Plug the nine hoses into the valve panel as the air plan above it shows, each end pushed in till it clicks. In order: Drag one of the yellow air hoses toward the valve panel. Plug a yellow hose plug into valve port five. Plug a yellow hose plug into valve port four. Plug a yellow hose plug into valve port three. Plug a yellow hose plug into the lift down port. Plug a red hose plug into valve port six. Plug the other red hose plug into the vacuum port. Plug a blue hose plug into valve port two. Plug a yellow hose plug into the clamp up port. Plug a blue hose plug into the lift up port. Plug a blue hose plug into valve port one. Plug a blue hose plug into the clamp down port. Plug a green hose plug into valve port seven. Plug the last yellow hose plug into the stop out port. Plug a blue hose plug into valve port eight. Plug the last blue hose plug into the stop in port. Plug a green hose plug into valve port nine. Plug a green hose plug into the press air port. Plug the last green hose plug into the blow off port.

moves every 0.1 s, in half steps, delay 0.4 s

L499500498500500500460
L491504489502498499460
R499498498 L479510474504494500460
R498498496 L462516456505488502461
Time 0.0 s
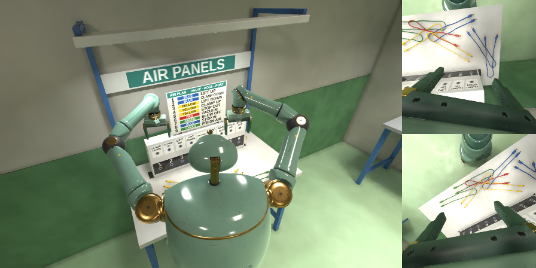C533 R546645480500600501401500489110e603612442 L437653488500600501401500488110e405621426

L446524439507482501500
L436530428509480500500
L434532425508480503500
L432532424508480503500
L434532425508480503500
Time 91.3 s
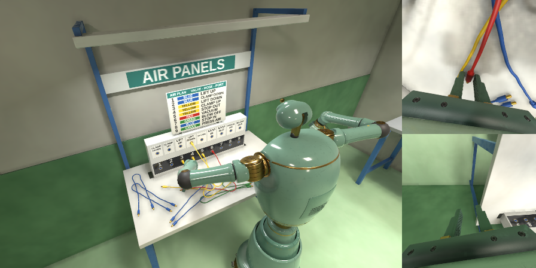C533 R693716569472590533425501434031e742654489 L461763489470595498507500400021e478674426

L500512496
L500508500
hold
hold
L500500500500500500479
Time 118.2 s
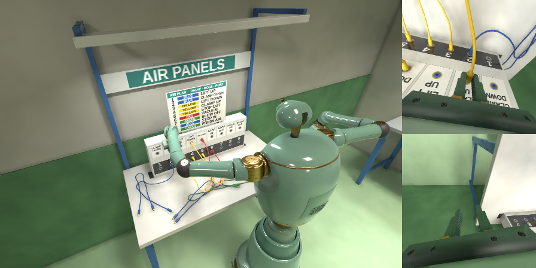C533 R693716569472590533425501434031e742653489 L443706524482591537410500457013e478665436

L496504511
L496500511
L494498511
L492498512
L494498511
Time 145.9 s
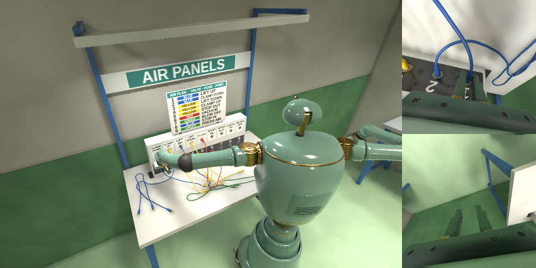C533 R739716529487590541405501470031e752654435 L424741514481590540410500457013e479662443

L493504510
L496500511
L494500511
L492500512
L493498514
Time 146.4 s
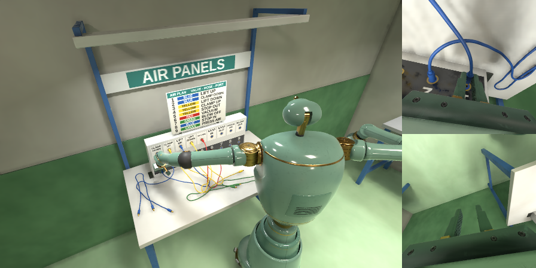C533 R739716529487590541405501470031e752654435 L422747517482591539409500458013e478664451

L490498518
L490502518
L490502518
L489502518
L490502518
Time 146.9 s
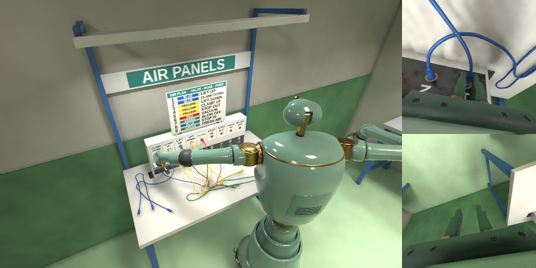C533 R739716529487590541405500470031e752654435 L421747519482591539409500458013e478665455

hold
hold
L496502502
L500502496
L502502495
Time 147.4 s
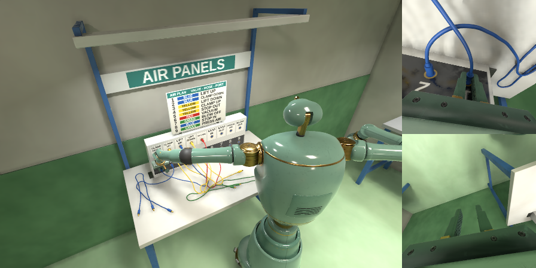C533 R739716529487590542405500470031e752654435 L420747522483591538409500459013e479666459

hold
hold
L503500497497500499518
hold
L500500496
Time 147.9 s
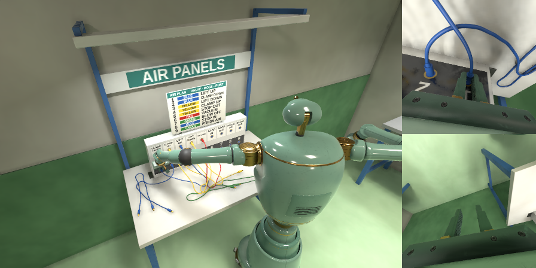C533 R739716529487590541405501470031e752654435 L420747522482590539409500458013e478665457

hold
R498500501500498500500 L501496497
R487500500500490500500 L508474490
R475502498500482500500 L514448474500502500500
R468504497500474500500 L522434452499510498500
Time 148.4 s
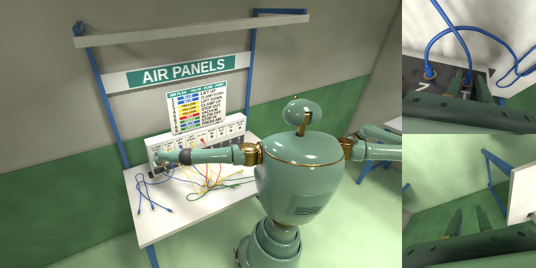C533 R739716529487590541405501470031e752654435 L420747521482591538409500458031e478665457

R459504497501466502500 L532434437497518497500e510496407
R446506498501456502500 L538440425497524497500
R435508497500450500500 L541446422497528497500
R430508497500446500500 L543448421495532498500
R430508497501444502500 L546446424492532497500
